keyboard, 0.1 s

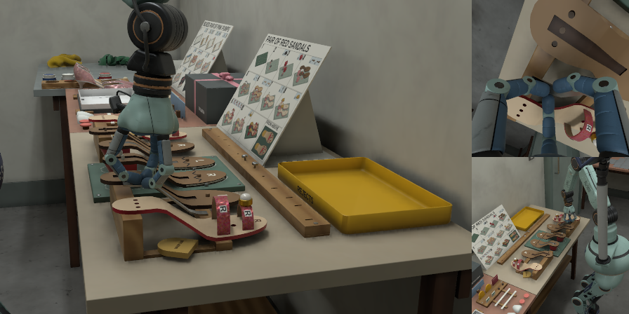R -147 303 918, -12 99 -3, 95 13 28, 10, tips 0 -10 130, 14 5 132, -14 5 132. Base. Camera 377, 0 27 96, 100 -1 0

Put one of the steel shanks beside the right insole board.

> f3 j1 x10
